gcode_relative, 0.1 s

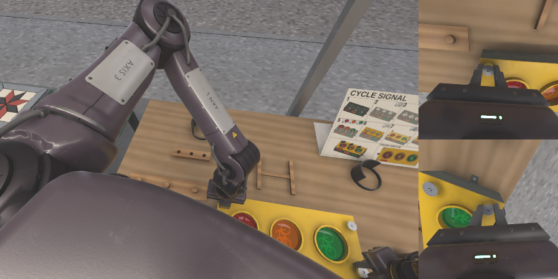R 279 -372 109, 0 0 -100, -70 -71 0, 26. L 276 59 109, 0 0 -100, 31 -95 0, 25. Base. Camera 114 30 743, 47 25 -85, 47 -88 0

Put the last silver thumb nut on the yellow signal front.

T1 G91 G1 X0.0 Y-0.1 Z0.0 A0.4 B0.3 C-10.7 S18.3
T2 G91 G1 X-0.4 Y0.9 Z-0.1 A0.0 B0.1 C-11.0 S19.3
